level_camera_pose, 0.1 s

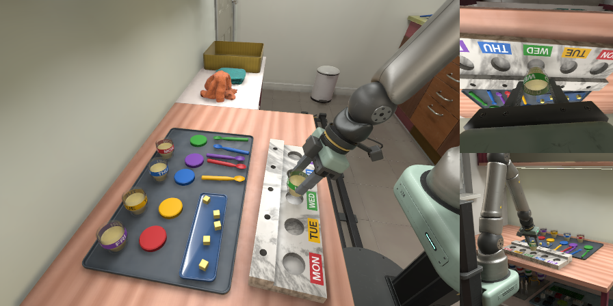R 169 399 387, -41 91 2, -6 0 -100, 52. Base. Camera 491, 0 63 77, 100 -1 0
R542600347459591502494500400052 B500500500

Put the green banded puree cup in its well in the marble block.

R542601347459591502495500400048
